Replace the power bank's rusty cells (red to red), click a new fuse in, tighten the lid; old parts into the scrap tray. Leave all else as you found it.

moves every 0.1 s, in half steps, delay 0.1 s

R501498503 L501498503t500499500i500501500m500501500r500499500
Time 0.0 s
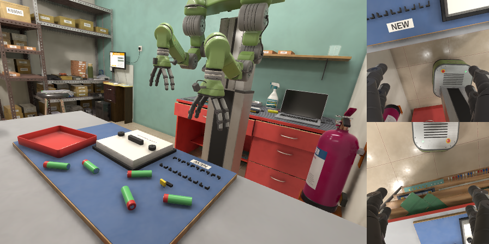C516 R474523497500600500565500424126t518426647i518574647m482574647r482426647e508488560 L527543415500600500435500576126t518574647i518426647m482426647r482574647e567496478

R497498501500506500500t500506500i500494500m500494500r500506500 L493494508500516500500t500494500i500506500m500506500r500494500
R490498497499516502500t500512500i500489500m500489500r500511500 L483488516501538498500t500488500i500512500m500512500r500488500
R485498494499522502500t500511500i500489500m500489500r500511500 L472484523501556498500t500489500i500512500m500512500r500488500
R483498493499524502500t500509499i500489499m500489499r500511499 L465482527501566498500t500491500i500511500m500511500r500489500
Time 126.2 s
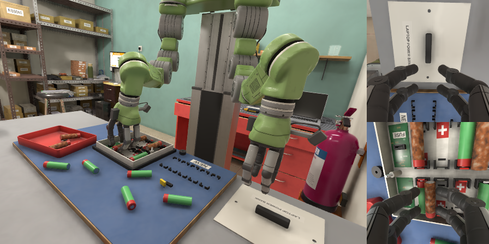C516 R454563394481597515578524442024t518480647i518520646m482520647r482480647e476505462 L548553341500600500439500421031t519524647i518476647m482476646r482524646e557512414

R490498510i500499500
R491498509m500497500
Ri500497500
hold
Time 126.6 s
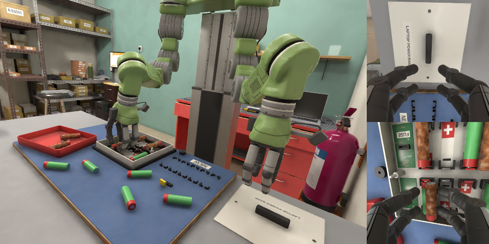C516 R453563396481597514578524442026t518480647i518522647m482522647r482480647e475506463 L549553340500600500439500421031t519524647i518476647m482476646r482524646e557512414

Ri500497500m500497499
Rt500503500i500498500r500504500
Rt500505500i500499500m500498500r500506500
Rt500505500m500499500
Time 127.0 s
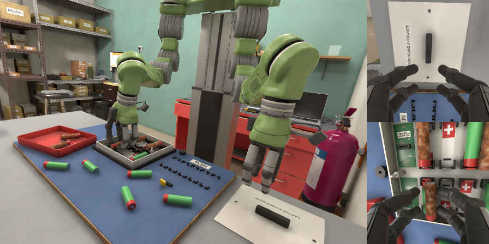C516 R453563396481597514578524442025t518481647i518522647m482521647r482480647e475506463 L549553340500600500439500421031t519524647i518476647m482476646r482524646e557512414

R500498504t500505500r500506500
R501498503t501501499i500497499m500498499r500502499
R502498501t501504498i500491497m500492497r500506497
Rt500504498i500489497m500490497r500507497
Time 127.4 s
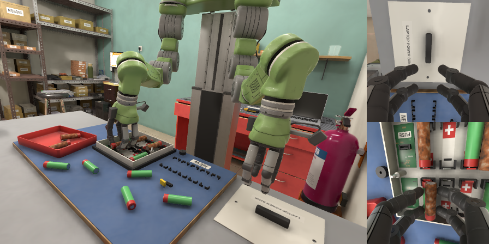C516 R453563396481597514578524442020t518486647i518522647m482521647r482486647e475506463 L548553341500600500439500421031t519524647i518476647m482476646r482524646e557512414

R502496501t500505498i500490497m500490497r500508497
R502494501t500505498r500509496
R502492501t500507498i500491497m500490497r500511496
R501488503t500507497i500490496m500489496r500512495
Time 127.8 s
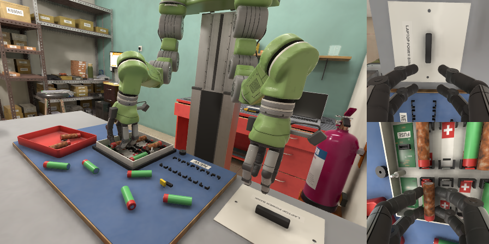C516 R453563395481597515578524442014t518487646i518517646m482517646r482487646e475505463 L548553341500600500439500421031t519524647i518476647m482476646r482524646e557512414

R501482503t500508497i500488496m500488496r500513495
R501478503t500509496i500487495m500486495r500514494
R501470503i500486495m500485495r500515494
R499464502t500510496i500484494m500483494r500516493
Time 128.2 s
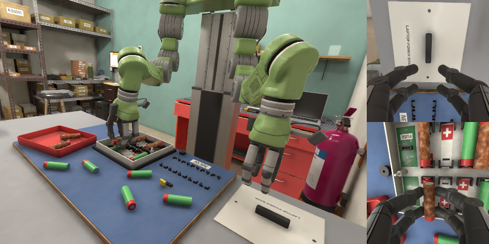C516 R453560395481597514578524442013t519488646i518517646m482517646r482488646e476504463 L548553341500600500439500421031t519524647i518476647m482476646r482524646e557512414

R498474504t500511495i500483493m500482493r500517492
hold
hold
R499498502
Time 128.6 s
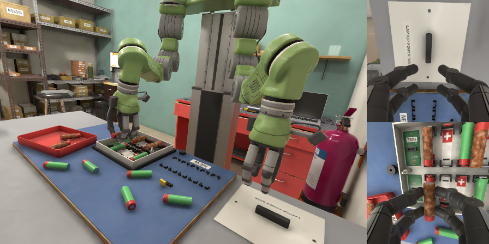C516 R453555395481597514578524442013t519488645i518517646m482517646r482488646e475502463 L548553341500600500439500421031t519524647i518476647m482476646r482524646e557512414

hold
hold
R476492510499500497500
R449486518496500495500
R422488526495500493500
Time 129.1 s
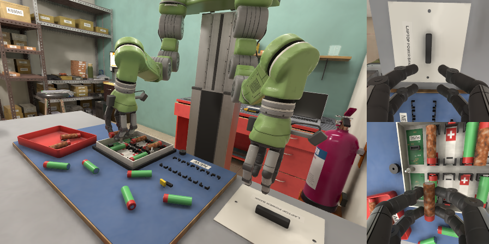C516 R450554396482597514578523442013t519488645i518517646m482517646r482488646e475502463 L549553340500600500439500421031t519524647i518476647m482476646r482524646e557512414

R405496533493500492500
R398498534493500492500
R400498534493500492500
R401498533493500492500
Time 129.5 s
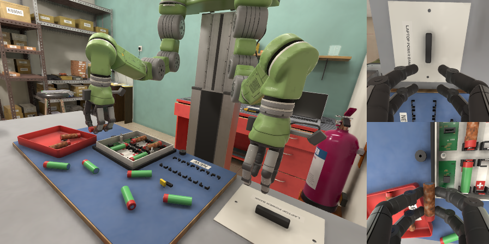C516 R430553402488599509579515441013t519488645i518517646m482517646r482488646e466503467 L548553341500600500439500421031t519524647i518476647m482476646r482524646e557512414

R401498533493500492500
R398498534493500492500
R400498534493500492500
R402502534494500494500
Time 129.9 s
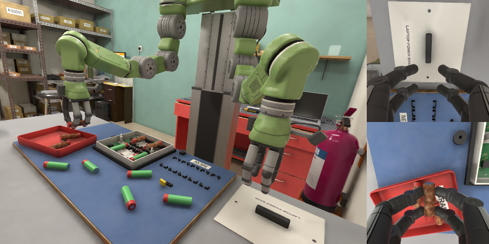C516 R408553409495600504580506440013t519488645i518517646m482517646r482488646e455502470 L548553341500600500439500421031t519524647i518476647m482476646r482524646e557512414

R409508530494500494500
R436530522496500495500
R463550514496500498500
R485554508
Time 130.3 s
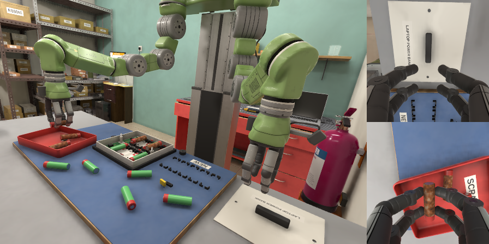C516 R392558414500600501580500440013t519488645i518517646m482517646r482488646e444500470 L548553341500600500439500421031t519524647i518476647m482476646r482524646e557512414

R498544504
R504524502
R504508502
hold
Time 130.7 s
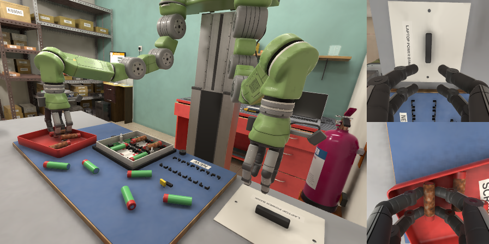C516 R390566414500600500580500440013t519488645i518517646m482517646r482488646e443504471 L548553341500600500439500421031t519524647i518476647m482476646r482524646e557512414

hold
R501500503t500509496i500487495m500486495r500514494
R501502503t500503499i500496499m500495499r500505499
R501498503t500499500i500501500m500501500r500499500
R500490500t500499500i500501500m500501500r500499500
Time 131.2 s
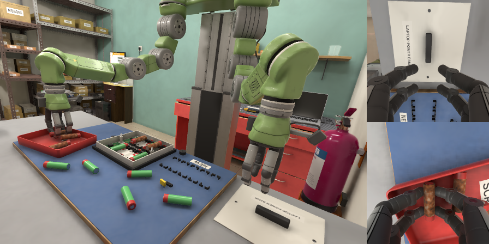C516 R390566414500600500580500440013t519488645i518517646m482517646r482488646e444504471 L548553341500600500439500421031t519524647i518476647m482476646r482524646e557512414

R502478501t500498500i500502500m500502500r500498500
R505466503t500498500i500502500m500502500r500498500
R522460501t500498500
R546460495502500501500t500497500r500497500
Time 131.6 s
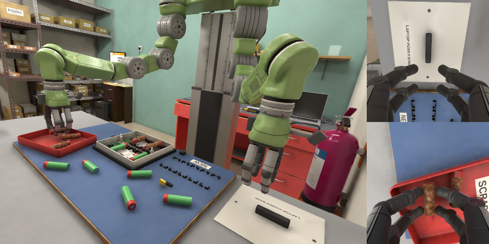C516 R391563414500600500580500440018t519486646i518520646m482519646r482486646e444503471 L548553341500600500439500421031t519524647i518476647m482476646r482524646e557512414

R575474491504500505500t500496500i500499500r500496500
R595488488506500506500m500499500r500496500
R607498487506500506500
R608498485506500506500
